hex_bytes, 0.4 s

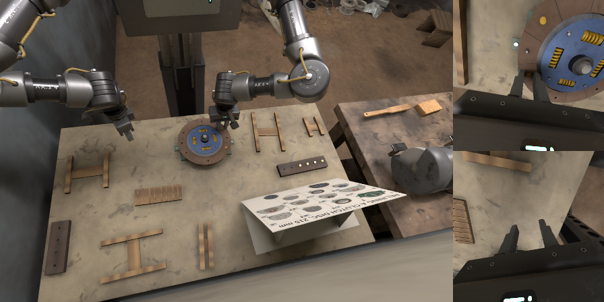R -292 766 449, 0 100 0, -54 0 84, 43. L 58 822 530, 0 100 0, -98 0 -19, 19. Base. Camera 878, 8 89 45, 100 -9 0

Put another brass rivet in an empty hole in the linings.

8008008008008008009CE8E06CC5D0800800800D48800800800
